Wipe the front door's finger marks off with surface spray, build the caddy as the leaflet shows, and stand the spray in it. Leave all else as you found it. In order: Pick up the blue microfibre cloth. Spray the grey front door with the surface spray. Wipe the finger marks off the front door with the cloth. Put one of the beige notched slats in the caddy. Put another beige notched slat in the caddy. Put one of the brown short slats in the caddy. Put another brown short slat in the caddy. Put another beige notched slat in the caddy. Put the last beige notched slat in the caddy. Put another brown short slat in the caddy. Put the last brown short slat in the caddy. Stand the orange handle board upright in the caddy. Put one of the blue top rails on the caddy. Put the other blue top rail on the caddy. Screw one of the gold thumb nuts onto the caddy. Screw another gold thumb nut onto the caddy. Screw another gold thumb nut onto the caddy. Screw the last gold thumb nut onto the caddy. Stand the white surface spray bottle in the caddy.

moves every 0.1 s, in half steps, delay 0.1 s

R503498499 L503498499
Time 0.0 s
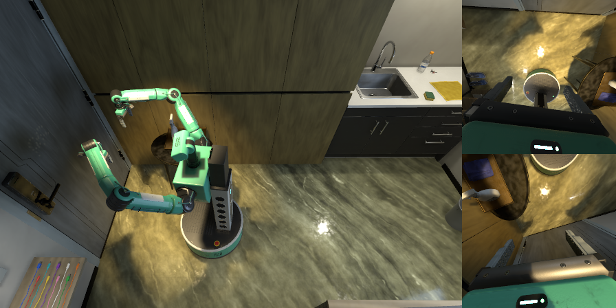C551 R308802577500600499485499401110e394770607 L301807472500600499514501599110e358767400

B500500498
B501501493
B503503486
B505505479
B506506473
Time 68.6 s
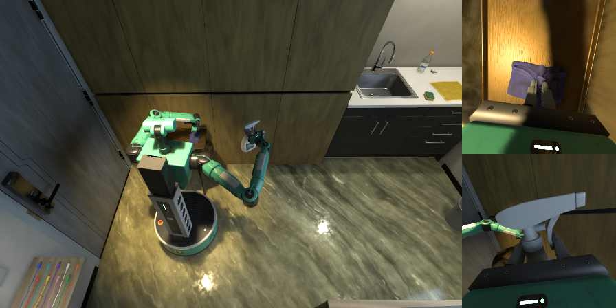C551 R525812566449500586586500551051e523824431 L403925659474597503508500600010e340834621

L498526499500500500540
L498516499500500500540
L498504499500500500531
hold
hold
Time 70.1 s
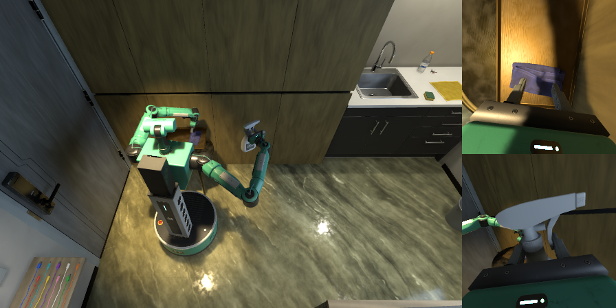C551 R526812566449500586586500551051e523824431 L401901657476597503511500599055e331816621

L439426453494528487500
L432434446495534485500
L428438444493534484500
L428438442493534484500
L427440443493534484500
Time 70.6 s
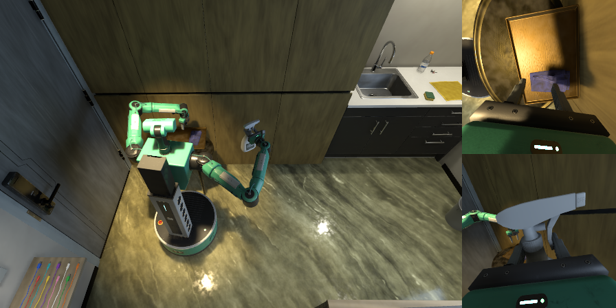C551 R525812566449500586586500551051e523824431 L385882644489599503538501593055e300806616

L423442446495534485500
R490496501500498500500 L417446447495532488500
R453496517500492500500 L412450449499528495500e404484446
R414496536500482500500 L408454451502524501497
R394496542500478500500 L405458456503522502500
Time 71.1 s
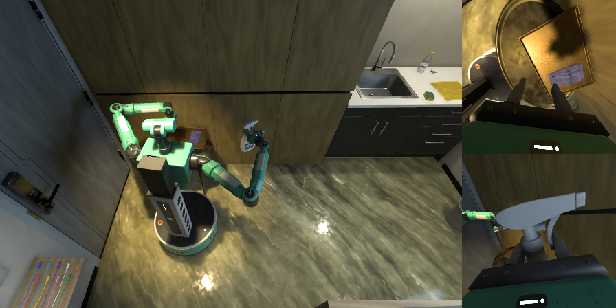C551 R519812569446500584584500554051e526824434 L364868630499600502563498578055e273802602

R393496544500478500500 L401462459503522502500
R392496541500478500500 L400464458504522505500
R393496540500478500500 L401464456504522505497
R395496541500478500500 L401462456504524505500e422514415
R395496541501476498500 L401462456504524505500e425520410
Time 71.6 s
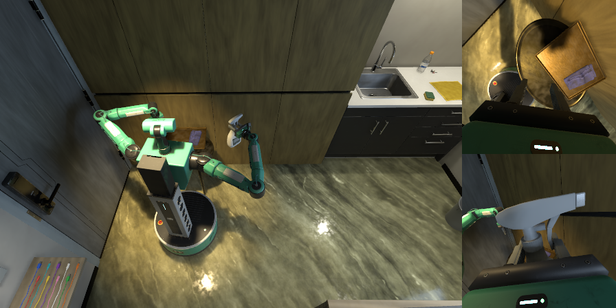C551 R491812581430499571571501570051e538824451 L338858619498600507577497564049e250805582

R394496542501476498500 L400462458505522503500e431528404
R397496542500478500500 L401462459505522503497
R396496539498478499500 L401462459504522505500
R395496541498478499500 L400462458504522505500
R397496542500478500500 L400462458504522505500
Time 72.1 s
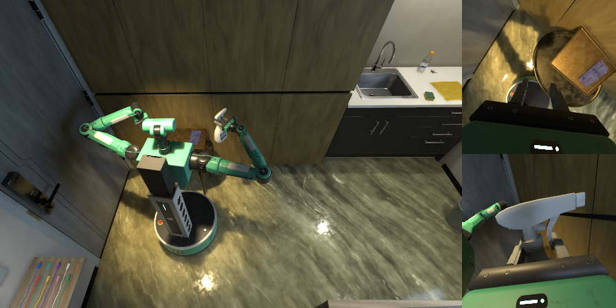C551 R463812592416500554554500584051e549825482 L312848608497599512589497546046e233816555

R400496541500478500500 L401462459506522506497
R400498541500478500500e502508643 L402462457506522506500
R403498539500480500500e492502637 L404462458504522505500
R420496530500484500500e488498611 L421470465503518502500
R443498522500488500500 L441478475503512502500e495526453
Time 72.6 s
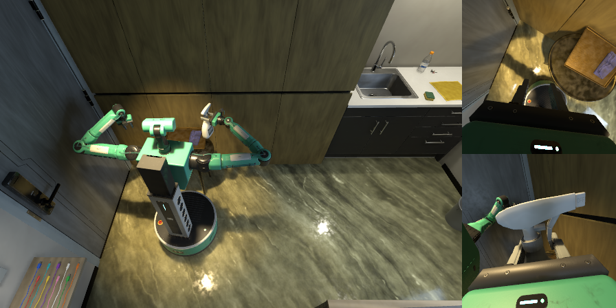C551 R436812603407500536536500593051e549827517 L287838597497598518596498527043e228831533

R455496518500490500500 L454480480502510504500e496502456
R458496517500490500500 L457480479502510504497e498490452
R439496525500486500500 L440474472502514504500e497492433
R418498533500482500500 L422468464503518502500e500498417
R429498526500486500500 L434474471503514502500e503494432
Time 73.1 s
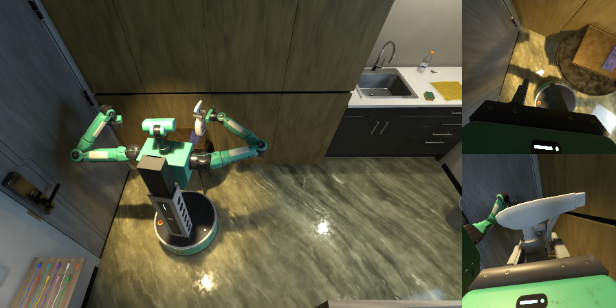C551 R421811610403500525525500597051e542827539 L273832591497598521599500515043e227831516

R469498510 L470488485e501498470
L497494494
hold
hold
hold
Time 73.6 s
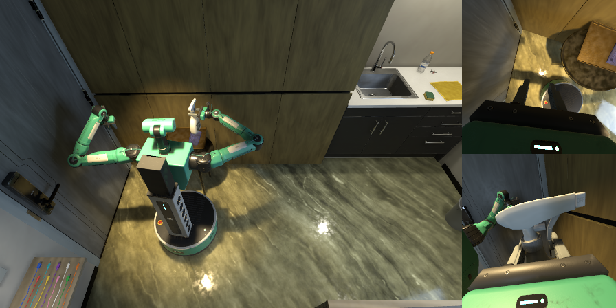C551 R415811613402500521521500598051e540827544 L266830588498598522599500511040e227831513

hold
hold
hold
hold
hold
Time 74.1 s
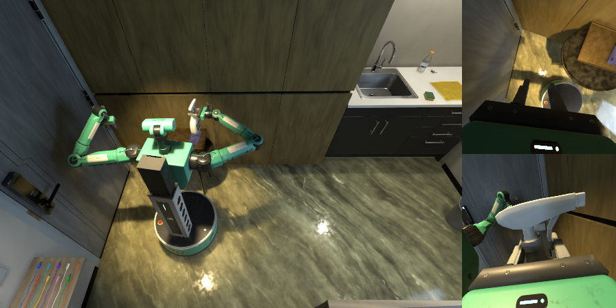C551 R415811613402500521521500598051e540827544 L266830588498598522599500511040e227831513

R504498498 L504498498
R505498499
hold
L501498498
L501498498
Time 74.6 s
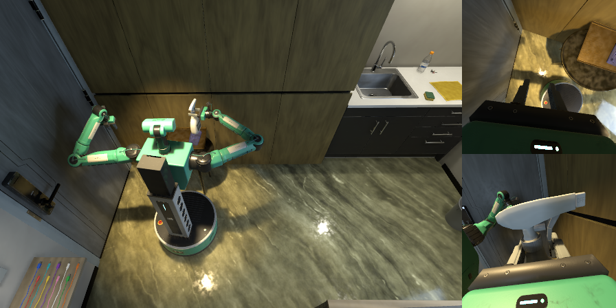C551 R415812613402500521521500598051e540827543 L267830588498598522599500511040e227831513

R500496496
R500488496e499490502 L501488498e499490502
R502472497e499474502 L502472497e499474502
R501454498e498462503 L502456497e500464507
R502448497501500498500e498456503 L502448497e499458509
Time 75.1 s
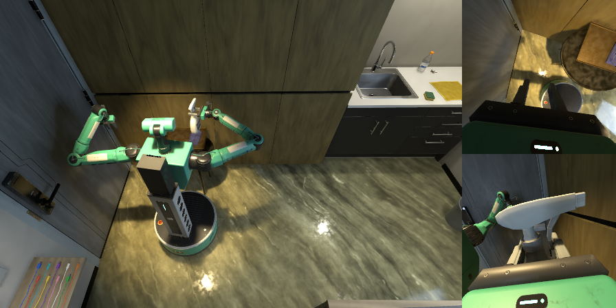C551 R415808613402500521521500598051e540822543 L267826588498598522599500511040e227827514

R501448498e498452503 L501448498e500454504
R501456498e499456502 L499458497e500454496
R500470496e499468502 L499472497e501462491
R500488496e500486500
Re500500500
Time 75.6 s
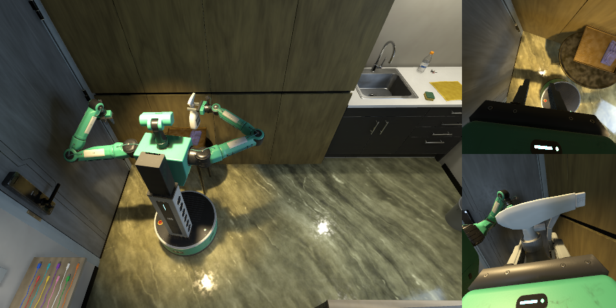C551 R415797613402500521521500598051e540813543 L267816588498598522599500511040e227817513

hold
hold
hold
L502496497
B500497500
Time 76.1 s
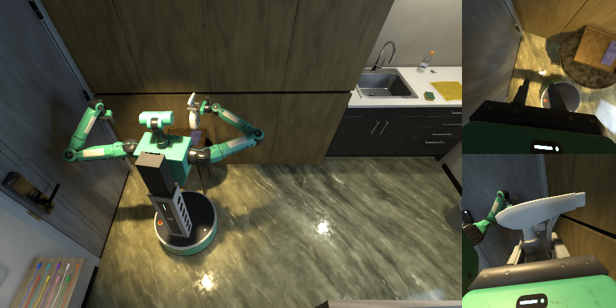C551 R415798613402500521521500598051e540813543 L267816588498598522599500511040e227817513

B499493500
B498489500
B498485500
B498481500
B497477500
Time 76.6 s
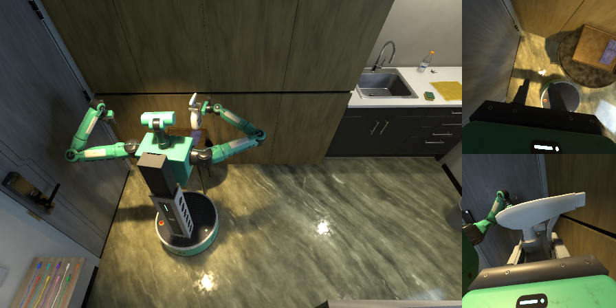C551 R420798611402500521521500598051e547813541 L272816586498598522599500511040e234817511

B496473500
B496470500
B495466500
B495463500
B494459500
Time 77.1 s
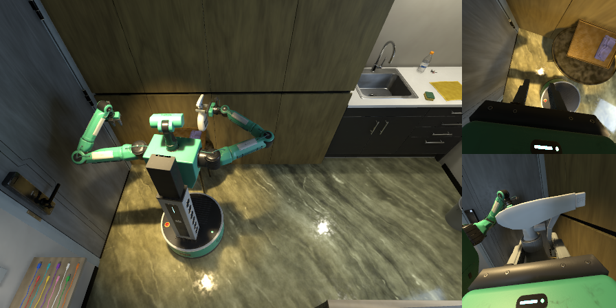C551 R435798606402500521521500598051e563813536 L287816581498598522599500511040e250817506

B494455500
B494452501
B494449501
B493446500
B492443500
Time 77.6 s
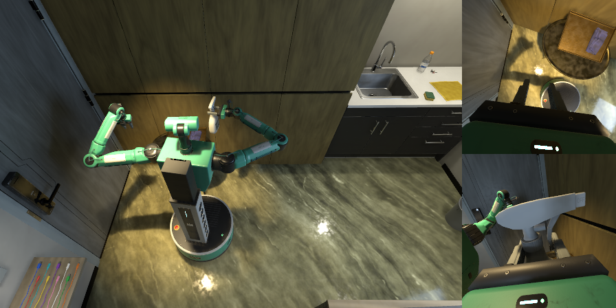C551 R459798599402500520520500598051e588813528 L311816574498598522599500511040e275817497

B491440500
B491438500
B491436500
B492434501
B491431501
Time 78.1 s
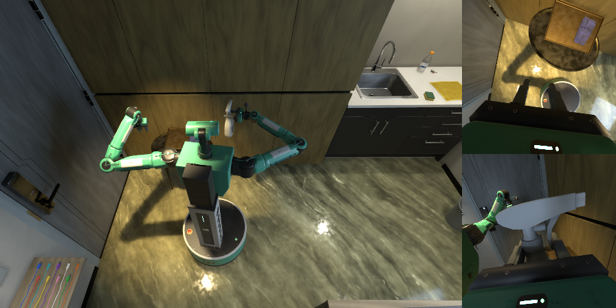C551 R491798588402500520520500598051e620813518 L342816563498598522599500511040e307817487

B491430500
B490427500
B490428501
B490426501
B490425500
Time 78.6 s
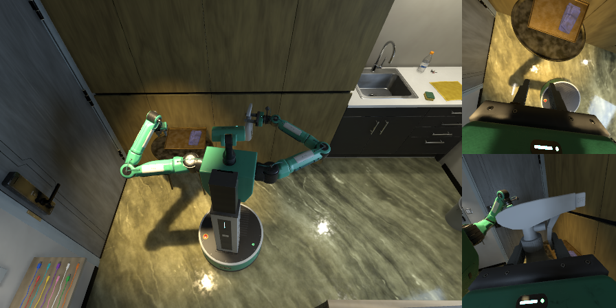C551 R527798577402500520520500598051e657813507 L379816551497598522599500511040e344817475

B490425500
B489423500
B490424500
B490424500
B490423501
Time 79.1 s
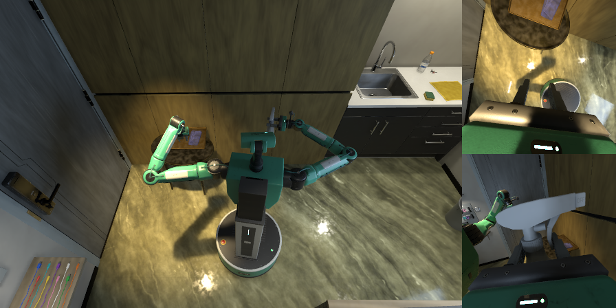C551 R563798566402500520520500598051e688813497 L414816540497598522599500511040e375817465

B489423501
B490424500
B490425500
B490426501
B490427501
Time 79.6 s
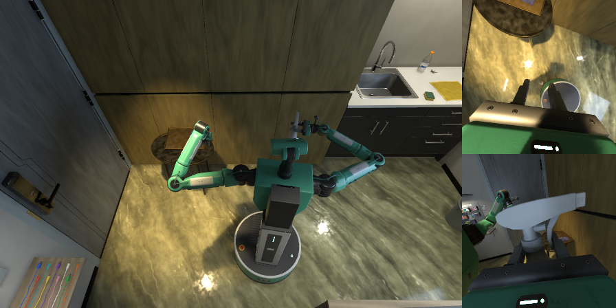C551 R605798552402500520520500598051e735813483 L457816527497598522599500512040e422817450

B490428500
B491430500
B491432500
B491433501
B491435501
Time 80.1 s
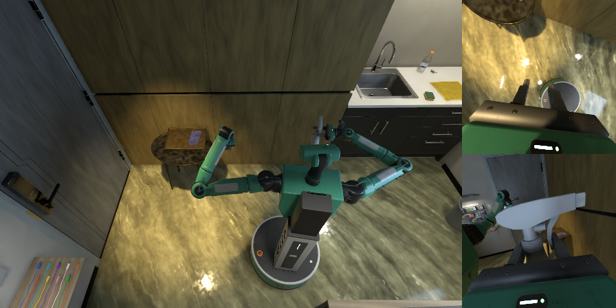C551 R641798541402500520520500598051e770813472 L493816515497598522599500512040e458817438

B492438500
B492441500
B492444500
B492445500
B493448500
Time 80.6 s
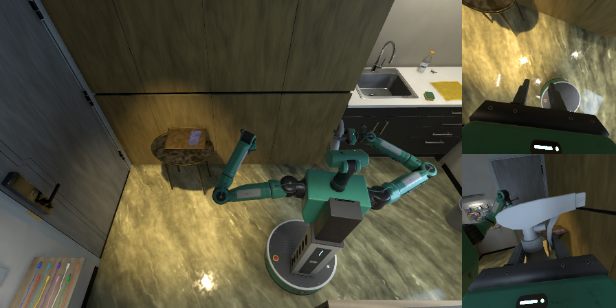C551 R672798532402500520520500598051e801813462 L524816505497598522599500512040e488817429

B494452501
B494456501
B494458500
B495462500
B496466500
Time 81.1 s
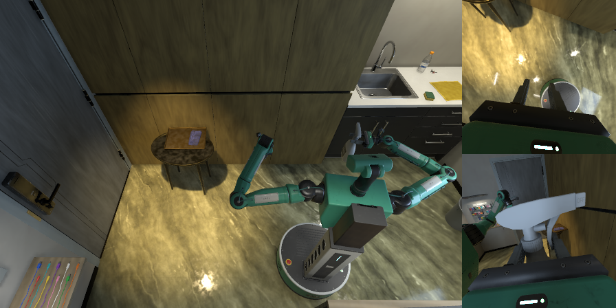C551 R696798524402500520520500598051e823813456 L548816498497598522599500512040e511817422

B496470500
B496473500
B497477500
B498481500
B498485500
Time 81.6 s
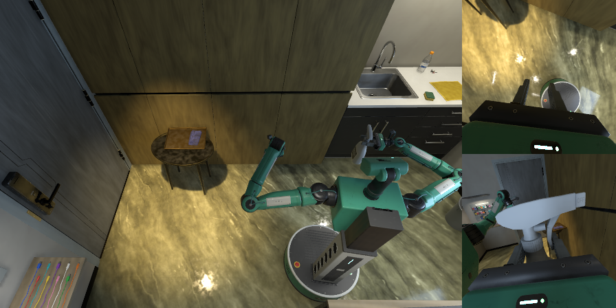C551 R710798520402500520520500598051e837813452 L562816493497598522599500512040e524817418

B498489500
B499493500
hold
B500500495
B500500486
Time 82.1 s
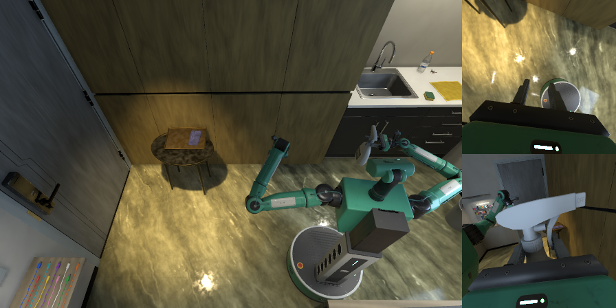C551 R714798519402500520520500598051e840813450 L566816492497598522599500512040e527817417

B500500474
B500500463
B500500453
B500500444
B500500437
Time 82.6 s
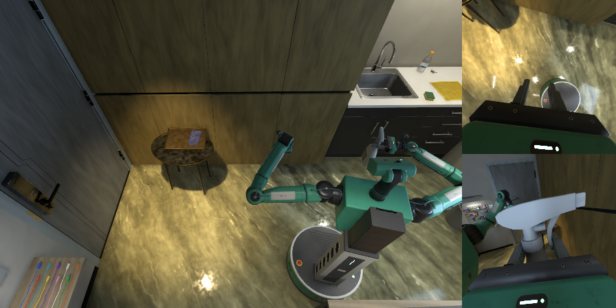C551 R729798514405500532532500595051e846813427 L579816507500598522600500499040e532817440

B500500430
B500500424
B500500421
B500500420
B500500420
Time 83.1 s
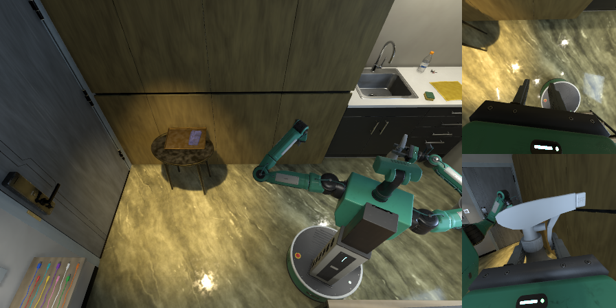C551 R758798498417500556556500583051e847813381 L612816532506598521596500472040e549817481

B500500422
B500500425
B500500431
B500500437
B500500446
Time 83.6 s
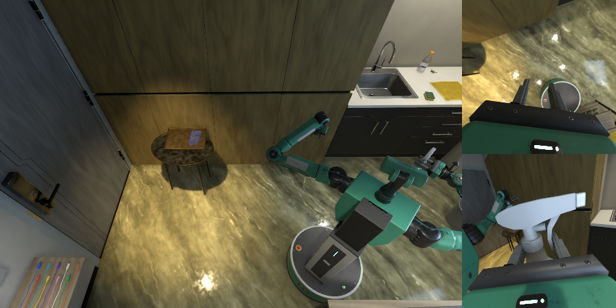C551 R782798475436500577577500564051e837813339 L651816547511598519585500447040e575817514

B500500455
B500500466
B500500476
B500500487
B500500493
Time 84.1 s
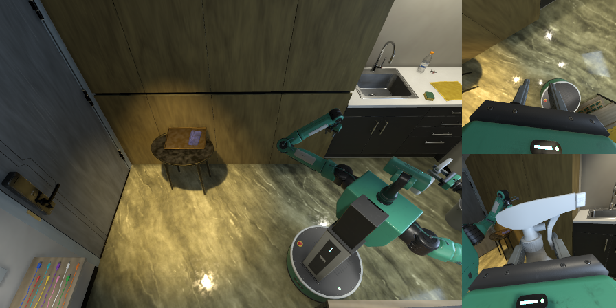C551 R792798461447500585585500553051e829813322 L671816550514598517577500436040e590817526

B500500489
B500500478
B500500467
B500500457
B500500446
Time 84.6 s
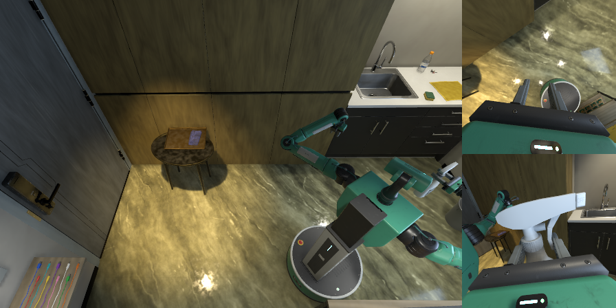C551 R796798453454500589589500546051e821813309 L682816551515598516572500430040e602817535

B500500437
B500500432
B500500426
B500500423
B500500419
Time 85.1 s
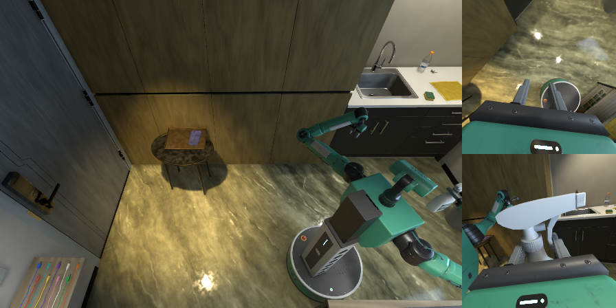C551 R806798424477500597597500523051e793813277 L720816547519598511552500415040e640817552

B500500421
B500500420
B500500424
B500500428
B500500436
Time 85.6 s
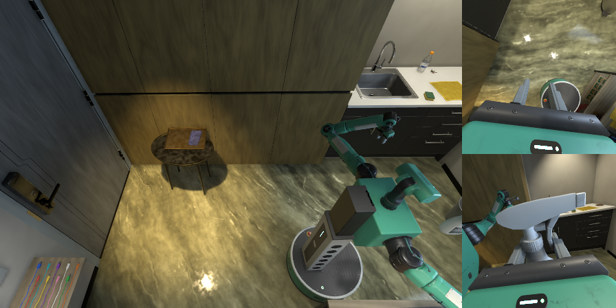C551 R808798388506500600600500494051e754813252 L761816531521598506526500403040e684817558

B500500444
B500500453
B500500463
B500500473
B500500485
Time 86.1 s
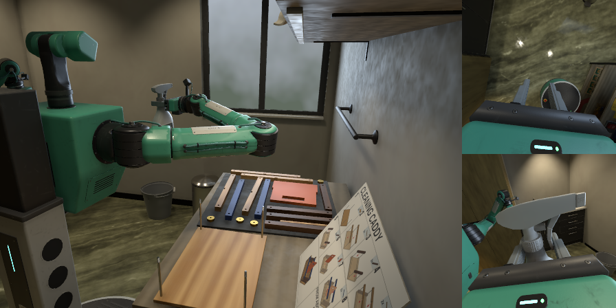C518 R422550584410500544544500590051e526565484 L272568596503598522599500486040e216569534

B500500493
B500500491
B500500480
B500500469
B500500459
